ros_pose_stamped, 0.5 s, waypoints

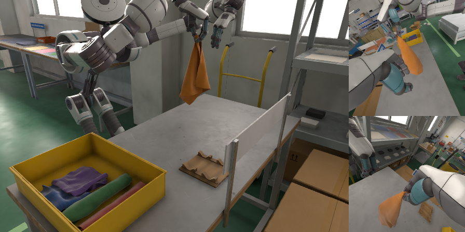R 740 82 1299, -4 13 -99, 96 28 0, 0, tips 20 49 153, 28 64 155, 6 59 153. L 713 302 1243, -14 -4 -99, -26 96 0, 32, tips 21 -32 153, 30 -84 154, 6 -85 154. Base. Camera 1429 -954 1465, -57 71 -42, 78 63 1
right_pose: {position: {x: 0.7403, y: 0.0817, z: 1.2992}, orientation: {x: -0.597, y: -0.799, z: -0.042, w: 0.054}}
right_gripper: {position: 0.0000}
right_thumb: {thumb_x: 0.0201, thumb_y: 0.0491, thumb_z: 0.1531}
right_index: {index_x: 0.0281, index_y: 0.0639, index_z: 0.1551}
right_middle: {middle_x: 0.0059, middle_y: 0.0594, middle_z: 0.1527}
left_pose: {position: {x: 0.7125, y: 0.3023, z: 1.2431}, orientation: {x: 0.132, y: -0.989, z: 0.011, w: 0.071}}
left_gripper: {position: 0.0321}
left_thumb: {thumb_x: 0.0215, thumb_y: -0.0318, thumb_z: 0.1529}
left_index: {index_x: 0.0296, index_y: -0.0841, index_z: 0.1544}
left_middle: {middle_x: 0.0059, middle_y: -0.0845, middle_z: 0.1543}
base: {forward: 0.0000, left: 0.0000, turn_left: 0.000}

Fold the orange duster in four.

right_pose: {position: {x: 0.7456, y: 0.0769, z: 1.2944}, orientation: {x: -0.479, y: -0.877, z: -0.021, w: 0.039}}
right_thumb: {thumb_x: 0.0246, thumb_y: 0.0768, thumb_z: 0.1409}
right_index: {index_x: 0.0288, index_y: 0.0423, index_z: 0.1453}
right_middle: {middle_x: 0.0068, middle_y: 0.0531, middle_z: 0.1489}
left_pose: {position: {x: 0.7126, y: 0.3026, z: 1.2434}, orientation: {x: 0.132, y: -0.989, z: 0.011, w: 0.071}}
left_gripper: {position: 0.0332}
left_thumb: {thumb_x: 0.0213, thumb_y: -0.0310, thumb_z: 0.1534}
left_index: {index_x: 0.0296, index_y: -0.0839, index_z: 0.1544}
left_middle: {middle_x: 0.0059, middle_y: -0.0843, middle_z: 0.1542}
base: {forward: -0.0001, left: 0.0000, turn_left: 0.000}
